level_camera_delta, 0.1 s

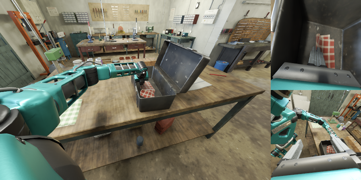R 240 -46 167, -86 47 18, -2 -39 92, 94. L 48 399 613, 6 85 52, 99 -13 10, 2. Camera 439, 0 61 79, 100 0 0

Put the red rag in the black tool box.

R500500500 L502499500500500500513
